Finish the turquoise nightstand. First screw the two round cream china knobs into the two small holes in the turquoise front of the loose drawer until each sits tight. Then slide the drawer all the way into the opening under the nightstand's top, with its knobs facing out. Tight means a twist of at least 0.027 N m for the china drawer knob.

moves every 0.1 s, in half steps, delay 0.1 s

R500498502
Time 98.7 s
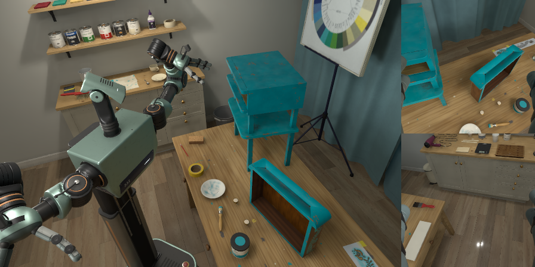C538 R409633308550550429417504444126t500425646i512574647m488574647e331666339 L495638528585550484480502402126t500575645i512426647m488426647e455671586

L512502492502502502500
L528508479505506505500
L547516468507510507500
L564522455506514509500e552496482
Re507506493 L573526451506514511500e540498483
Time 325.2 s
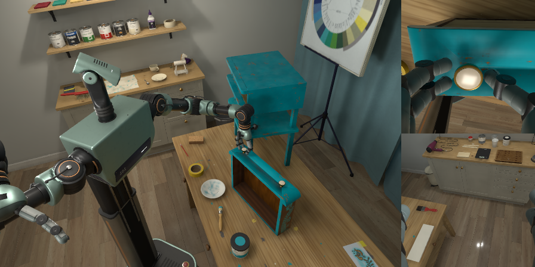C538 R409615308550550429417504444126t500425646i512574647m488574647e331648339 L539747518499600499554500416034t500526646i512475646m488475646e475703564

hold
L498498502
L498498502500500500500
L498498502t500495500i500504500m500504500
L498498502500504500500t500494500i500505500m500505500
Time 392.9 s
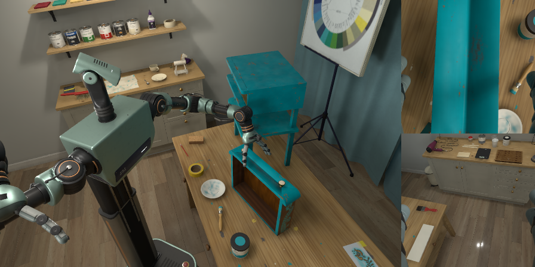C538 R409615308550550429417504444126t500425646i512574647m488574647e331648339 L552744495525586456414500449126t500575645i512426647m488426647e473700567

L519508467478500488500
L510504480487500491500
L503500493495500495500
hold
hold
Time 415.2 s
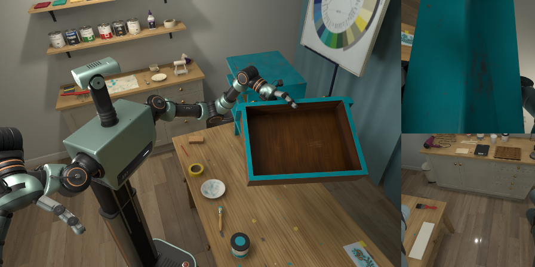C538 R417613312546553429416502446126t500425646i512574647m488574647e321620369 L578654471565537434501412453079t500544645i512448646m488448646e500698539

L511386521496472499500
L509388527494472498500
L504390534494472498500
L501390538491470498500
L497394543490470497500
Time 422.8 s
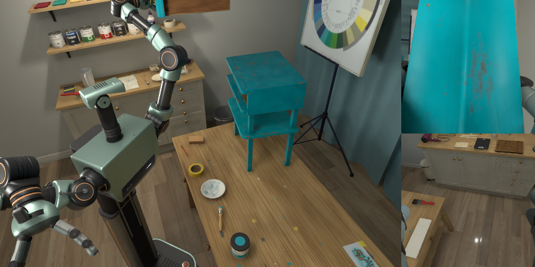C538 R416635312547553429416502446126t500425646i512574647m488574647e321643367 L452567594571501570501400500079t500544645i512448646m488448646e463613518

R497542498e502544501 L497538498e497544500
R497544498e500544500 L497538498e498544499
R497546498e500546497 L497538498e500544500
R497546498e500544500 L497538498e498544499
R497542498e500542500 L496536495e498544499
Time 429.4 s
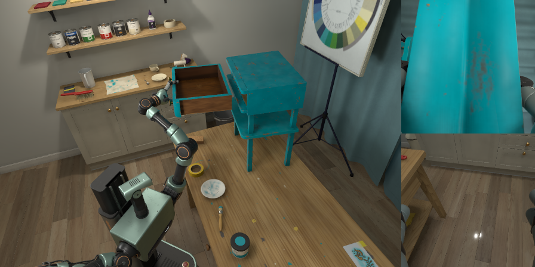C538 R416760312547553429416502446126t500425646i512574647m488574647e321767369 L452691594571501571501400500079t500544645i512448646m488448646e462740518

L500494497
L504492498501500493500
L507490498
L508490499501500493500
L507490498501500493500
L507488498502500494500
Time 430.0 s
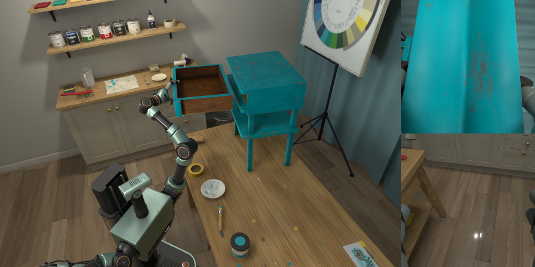C538 R416760312547553429416502446126t500425646i512574647m488574647e321767369 L454691594571502571502400501079t500544645i512448646m488448646e463740518

L508488496502500494500
L508490496
L507490498501500493500
L508488499501500493500
L507488498499500494500
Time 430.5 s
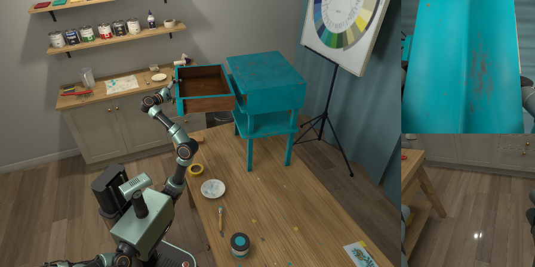C538 R416760312547553429416502446126t500425646i512574647m488574647e321767369 L457690594571503570504400501079t500544645i512448646m488448646e463740518

L507490498
L507490498
L508490499503502492500
L508492499
L508494499501500493500
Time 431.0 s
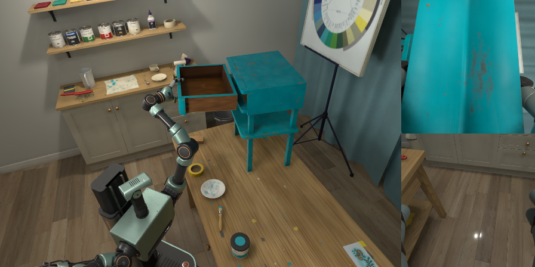C538 R416760312547553429416502446126t500425646i512574647m488574647e321767369 L459688594571505570506400501079t500544645i512448646m488448646e463740519

L507492498
L507492498
L504490498
L503488500501500488500
L500488500
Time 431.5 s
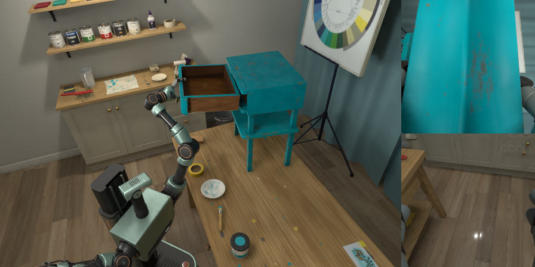C538 R416760312547553429416502446126t500425646i512574647m488574647e321767369 L462688594571506570507400501079t500544645i512448646m488448646e465741519

L500494500501500488500
L500500500501500488500
L503502500503500487500
L506502499503502487500
L506502499
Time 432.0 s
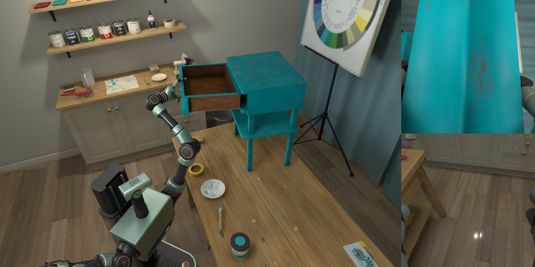C538 R416760312547553429416502446126t500425646i512574647m488574647e321767369 L463689595571503570504400501079t500544645i512448646m488448646e467742520

L503502500500500487500
L503500502
L506498502500502490500
L506498502
L506498502
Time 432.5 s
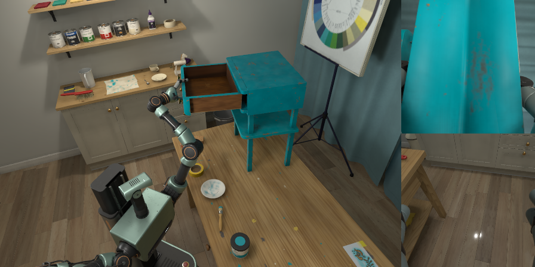C538 R416760312547553429416502446126t500425646i512574647m488574647e321767369 L466691596572502570502400501079t500544645i512448646m488448646e470743521

L506496502500502490500
L508496503500502490500
L506498502500502490500
L506498502
L506498502500502490500
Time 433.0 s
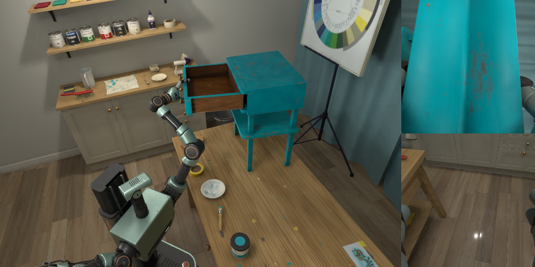C538 R416760312547553429416502446126t500425646i512574647m488574647e321767369 L468692597573501569501400500079t500544645i512448646m488448646e472745522

L506498502
L508498503
hold
L497494498
L494492498
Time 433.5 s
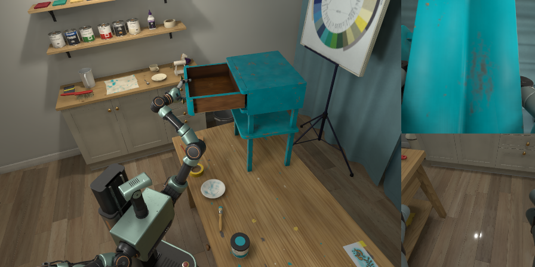C538 R416760312547553429416502446126t500425646i512574647m488574647e321767369 L470692598573500568500400500079t500544645i512448646m488448646e474746524

hold
hold
L497494498
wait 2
L496498499500502490500m500535497
L494502498
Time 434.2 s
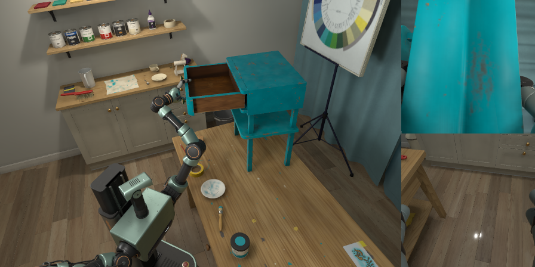C538 R416760312547553429416502446126t500425646i512574647m488574647e321767369 L470692598573500568500400500079t500544645i512448646m488448646e474746523

L494504498500502487500
L494504498500502487500
L494506498500502487500
L494506498
L496504499499500489500
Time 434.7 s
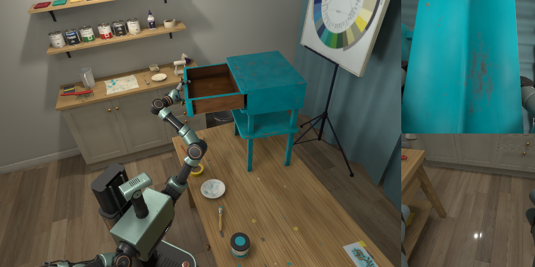C538 R416760312547553429416502446126t500425646i512574647m488574647e321767369 L469695598574497567496400500079t500544645i512448646m488448646e476748525

L497502500
L502498501499502492500
L506496502
L508494503
L508494503
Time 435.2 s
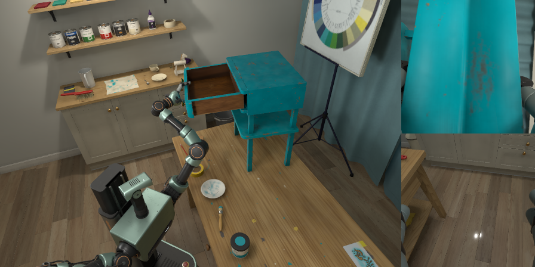C538 R416760312547553429416502446126t500425646i512574647m488574647e321767369 L470696598574495567494400500079t500544645i512448646m488448646e478749526

L504494505
L501494506
L502494504
L506494499498500493500
L508492496498498493500
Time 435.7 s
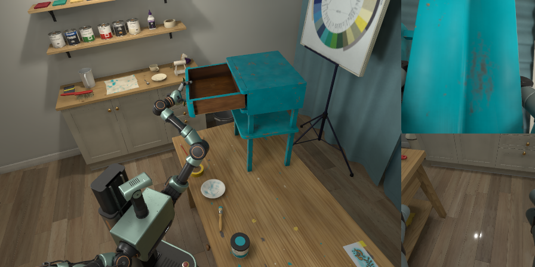C538 R416760312547553429416502446126t500425646i512574647m488574647e321767369 L471696600574495567494400500079t500544645i512448646m488448646e478750527

L508492493
L506492495496498495500
L506492495
L509494495499498494500
L509494495
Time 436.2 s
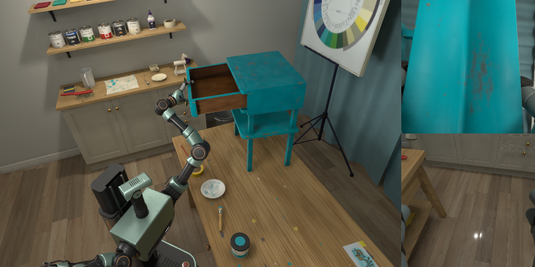C538 R416760312547553429416502446126t500425646i512574647m488574647e321767369 L474696599573496568494400500078t500544645i512448646m488448646e480751526

L508494496
L508492496498500493500
L508492499
L508492499496500495500
L508494499
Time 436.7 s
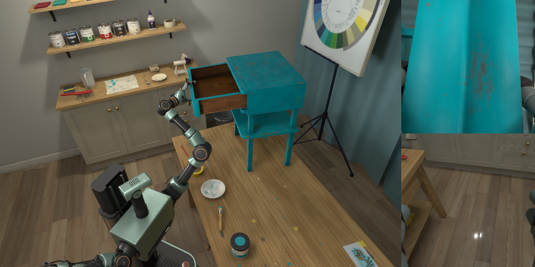C538 R416760312547553429416502446126t500425646i512574647m488574647e321767369 L477696598572496569495400500079t500544645i512448646m488448646e482753526

L508494499
L508494499
L510492500
L510492500
L510494500
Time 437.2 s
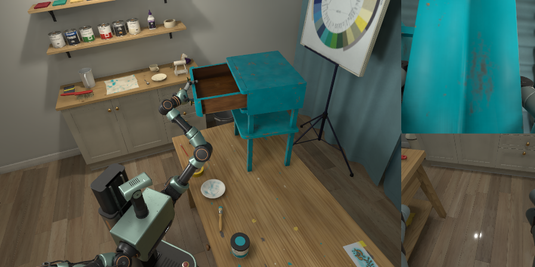C538 R416760312547553429416502446126t500425646i512574647m488574647e321767369 L480695598572497569495400500078t500544645i512448646m488448646e483754526

L508494499
L508492499499500494500
L508492499
L508494499
L507494501
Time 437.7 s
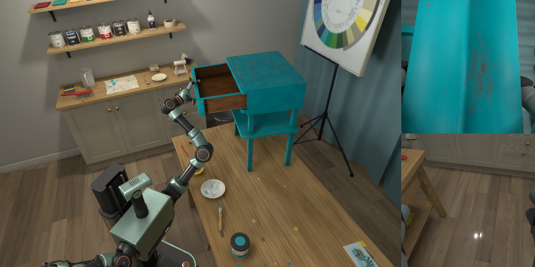C538 R416760312547553429416502446126t500425646i512574647m488574647e321767369 L483695598572497570496400500078t500544645i512448646m488448646e485755526

L507492501
L508492499
L508492499496500495500
L508492499
L507492498
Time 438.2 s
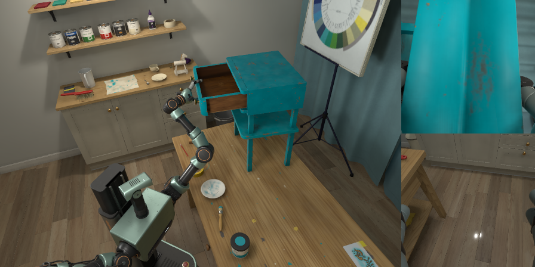C538 R416760312547553429416502446126t500425646i512574647m488574647e321767369 L486695598572498570497400500078t500544645i512448646m488448646e485756527

L507494501
L507494501
hold
hold
hold
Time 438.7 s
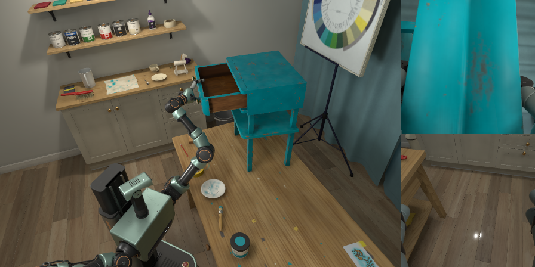C538 R416760312547553429416502446126t500425646i512574647m488574647e321767369 L489694598571498570497400500078t500544645i512448646m488448646e486756527

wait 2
L500494497
L504494498
L508494499
L509494502
L509494502
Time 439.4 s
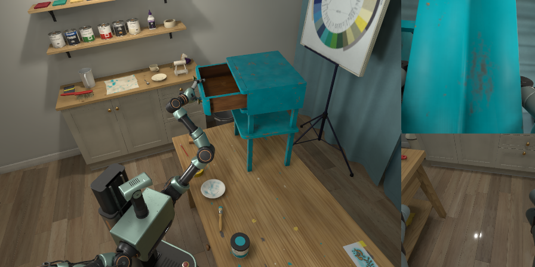C538 R416760312547553429416502446126t500425646i512574647m488574647e321767369 L490694598571498570497400500078t500544645i512448646m488448646e487757527

L509494502
L508494499
L508494499
L507494501
L509494502
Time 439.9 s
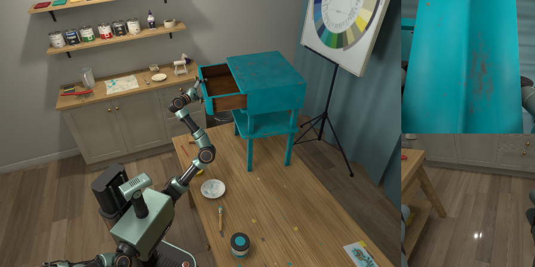C538 R416760312547553429416502446126t500425646i512574647m488574647e321767369 L493694599571498570497400500078t500544645i512448646m488448646e488758528

L509494502
L510494500
L507494501
L507494501
L507494501
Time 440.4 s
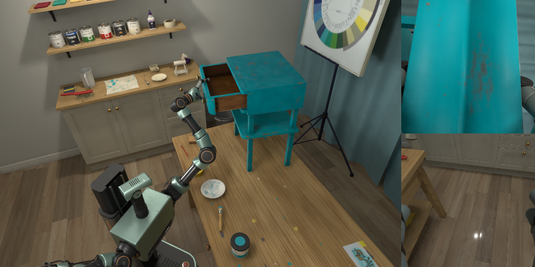C538 R416760312547553429416502446126t500425646i512574647m488574647e321767369 L496694599571498570497400500078t500544645i512448646m488448646e489760528

L510494500
L509494502
L509494502
L507494501
L508494499
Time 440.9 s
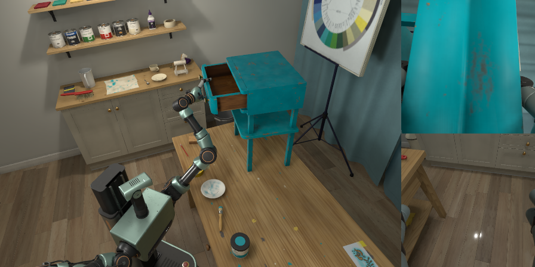C538 R416760312547553429416502446126t500425646i512574647m488574647e321767369 L500694600571498570497400500078t500544645i512448646m488448646e490761529

L507494501
L509494502
L509494502
L509494502
L509494502
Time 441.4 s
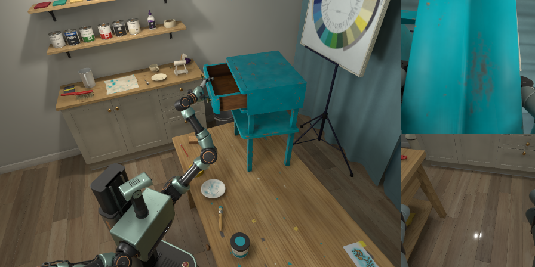C538 R416760312547553429416502446126t500425646i512574647m488574647e321767369 L503694600571498570497400500078t500544645i512448646m488448646e491762529

L509494502
L509494502498502493500
L510494500
L510494500
L510494500
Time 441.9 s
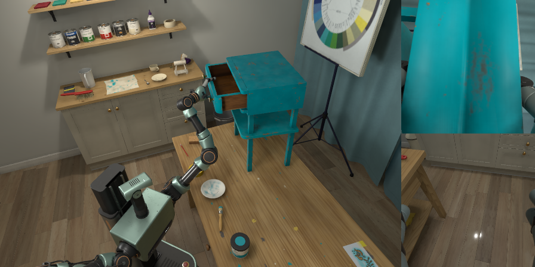C538 R416760312547553429416502446126t500425646i512574647m488574647e321767369 L506694600572498570497400500078t500544645i512448646m488448646e491762530

L509494502
L509494502
L509496502
L509496502
L509494502
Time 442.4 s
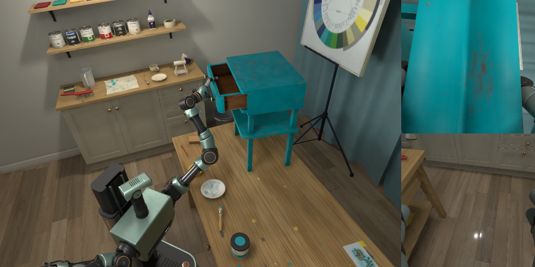C538 R416760312547553429416502446126t500425646i512574647m488574647e321767369 L509694601572498570497400500078t500544645i512448646m488448646e492763530

L510494500
L509494502
L509494502
L509494502
L510496500
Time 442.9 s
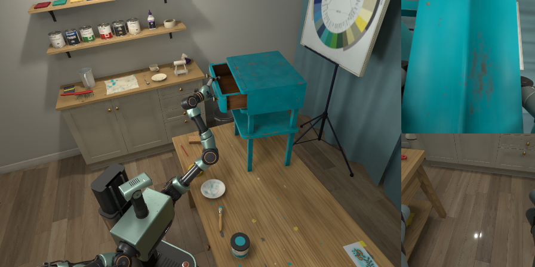C538 R416760312547553429416502446126t500425646i512574647m488574647e321767369 L512694601572499570498400500078t500544645i512448646m488448646e492764530

L510496500
L510494500
L512494501
L509494502
L509494502
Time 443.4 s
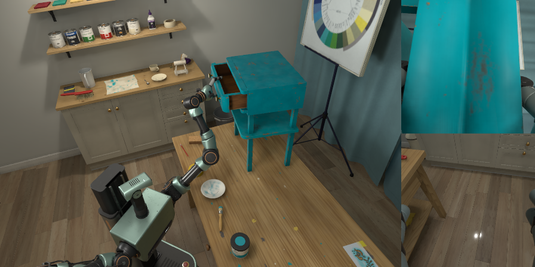C538 R416760312547553429416502446126t500425646i512574647m488574647e321767369 L515694601572499570498400500078t500544645i512448646m488448646e493765530

L509494502
L510494500
L510494500
L510494500
L509494502
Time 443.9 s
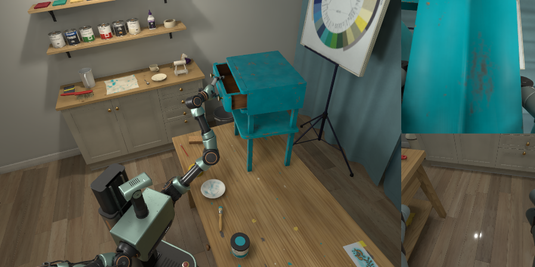C538 R416760312547553429416502446126t500425646i512574647m488574647e321767369 L518694602572499570498400500078t500544645i512448646m488448646e493765531

L509494502
L509494502
L509494502
L509494502
L507494501
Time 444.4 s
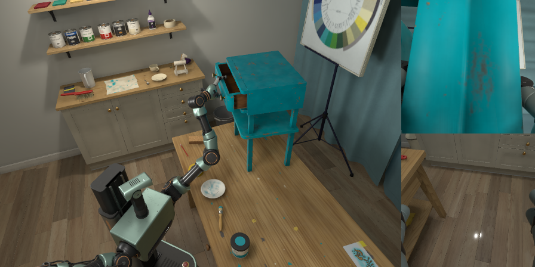C538 R416760312547553429416502446126t500425646i512574647m488574647e321767369 L521694602572499570498400500078t500544645i512448646m488448646e493766531

L507494501
L509494502
L509494502
L507494501
hold
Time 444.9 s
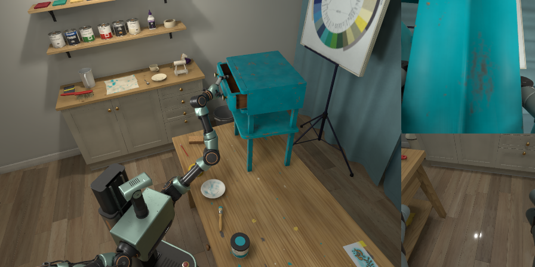C538 R416760312547553429416502446126t500425646i512574647m488574647e321767369 L524694602572499570498400500078t500544645i512448646m488448646e494766531

hold
hold
L496498499500500500500t500484498i500521499m500525499
Lt500495500i500506501m500507501
Lt500501500i500499500m500499500
Lt500501500i500498500m500497500
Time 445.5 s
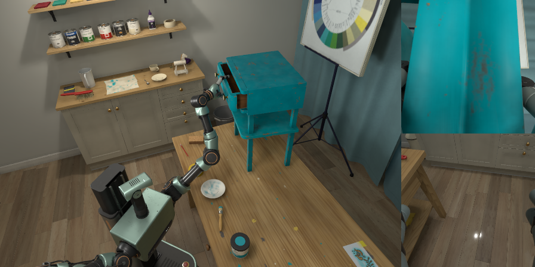C538 R416760312547553429416502446126t500425646i512574647m488574647e321767369 L525694602572500570500400500080t500546645i512448646m488449646e493766531

Lt500502501i500497500m500497500
Lt500504501i500496500m500496500
Lt500512501i500489500m500489500
Lt500515500i500491500m500489500
Li500495500m500494500
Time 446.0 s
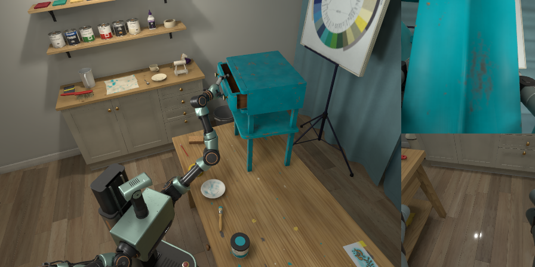C538 R416760312547553429416502446126t500425646i512574647m488574647e321768369 L524693602572499570498400500094t500552646i512441647m488441647e494766531

Lm500501500
Li500501500m500502500
hold
hold
hold
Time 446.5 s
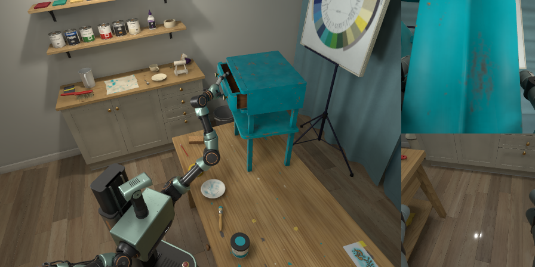C538 R416760312547553429416502446126t500425646i512574647m488574647e321768369 L524694602572499570498400500110t500564646i512437647m488437647e494767531

L494498501
L481498498
L468498495
L455498493
L449496494
L452490493
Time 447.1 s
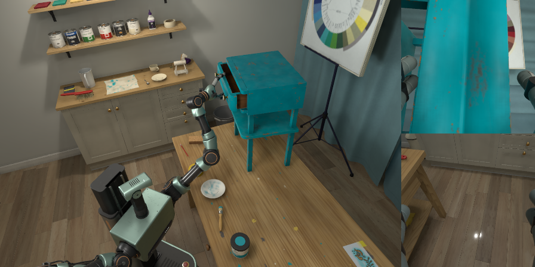C538 R416760312547553429416502446126t500425646i512574647m488574647e321767369 L517694601572499570498400500110t500564646i512437647m488437647e493766531

L459480494
L471466498
L483454502
L494448511
L502452514
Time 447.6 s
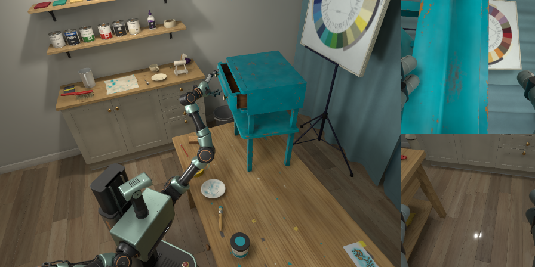C538 R416760312547553429416502446126t500425646i512574647m488574647e321767369 L510686600572499570498400500110t500564646i512437647m488437647e487758528

L504462511
L502474507
L500486503
hold
hold
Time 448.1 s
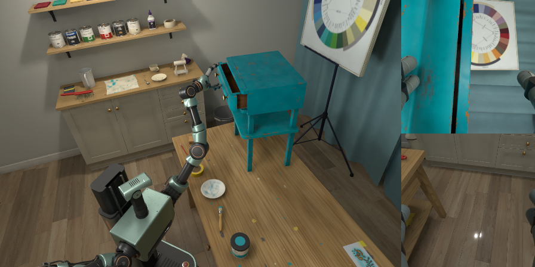C538 R416760312547553429416502446126t500425646i512574647m488574647e321767369 L511679602572499570498400500110t500564646i512437647m488437647e478750528

hold
hold
L499500502
L501500506
L501500506
hold
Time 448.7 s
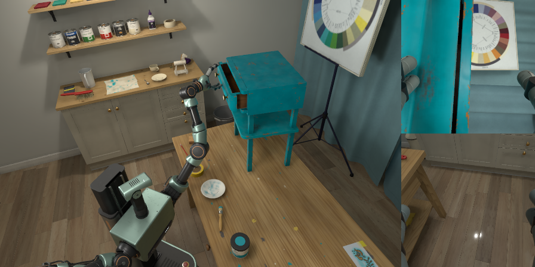C538 R416760312547553429416502446126t500425646i512574647m488574647e321767369 L511679603572499570498400500110t500564646i512437647m488437647e479751528

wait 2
L502500501
L506500502
L510500503
L513500503
L518500503
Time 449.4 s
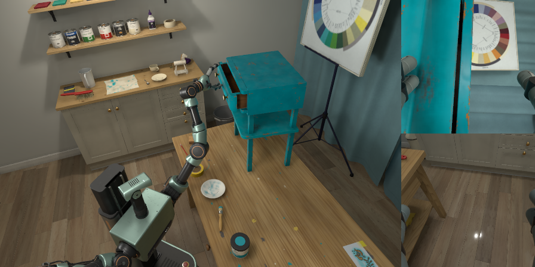C538 R416760312547553429416502446126t500425646i512574647m488574647e321767369 L512679603572499570498400500110t500564646i512437647m488436646e479751529

L519500502m500501500
L520500503
L520500503m500502501
L519500502500500497500
L519500502
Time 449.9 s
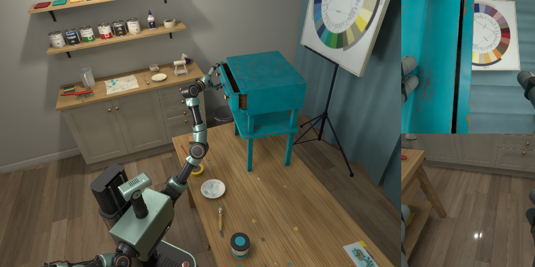C538 R415760312547553429416502446126t500425646i512574647m488574647e321767369 L514679604571499570499400500111t500564646i512437647m488436646e478751529

L522502502m500503501
L522502502
L522500502m500503501
L520500503
L520500503m500503501
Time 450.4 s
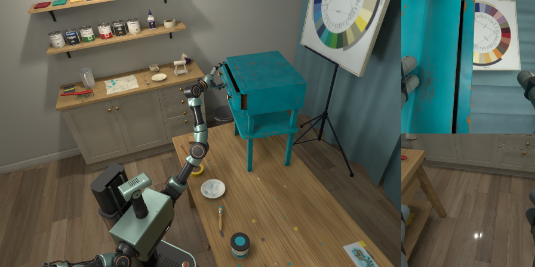C538 R415760312547553429416502446126t500425646i512574647m488574647e321767369 L518679604571499570499400500110t500564646i512437647m488436646e479751529

L520500503
L519500502
L519500502m500504501
L519500502
L518500503
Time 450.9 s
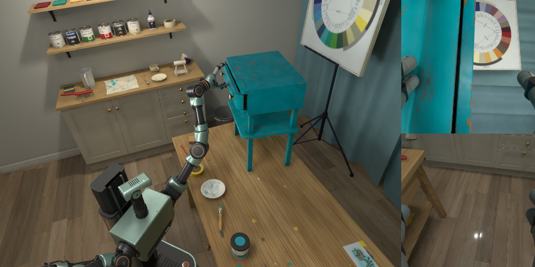C538 R416760312547553429416502446126t500425646i512574647m488574647e321767369 L521679604571499570499400500110t500564646i512437647m488436647e479751530

L518500503
L519500502m500504501
L520500503
L520500503m500504501
L519500502
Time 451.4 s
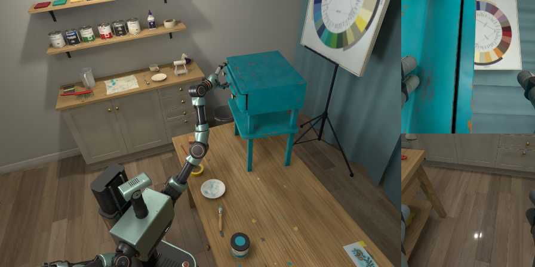C538 R416760312547553429416502446126t500425646i512574647m488574647e321767369 L524679604571499570499400500110t500564646i512437647m488436647e478751530

L519500502
L516500502
L516500502m500505501
L518500503
L503502502500500500500
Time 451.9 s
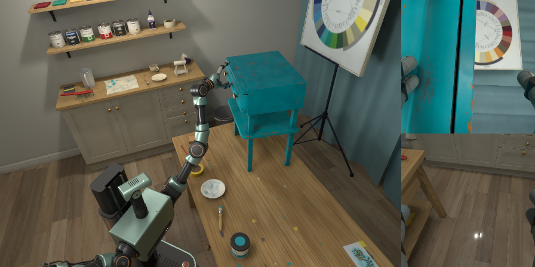C538 R415760312547553429416502446126t500425646i512574647m488574647e321767369 L526679605571500570499400501110t500564646i512437647m488436646e478751531

L502502501
L503500502501500496500
hold
hold
hold
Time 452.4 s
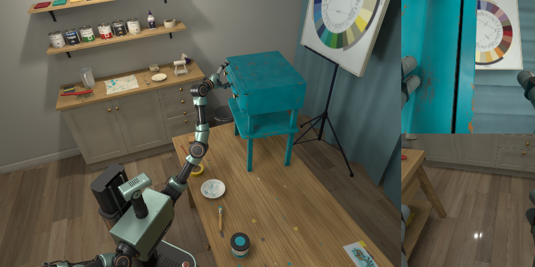C538 R416760312547553429416502446126t500425646i512574647m488574647e321767369 L526679605571500570499400501110t500564646i512437647m488438647e478751531

L483502499
L460506497
L436508494m500499500
L422510493m500497500
L418510492m500497499
